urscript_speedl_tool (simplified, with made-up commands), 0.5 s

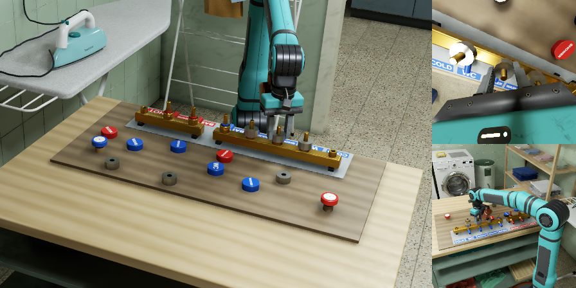R 230 919 1748, 0 100 0, -97 0 -26, 39. Base. Camera 1004, 3 48 88, 100 -6 0

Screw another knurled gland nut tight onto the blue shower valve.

speedl(in_tool([0.000, 0.000, 0.000, 0.00, 0.00, 0.01]), a=5)
rq_move(141)
set_base([0.000, 0.000, 0.000])
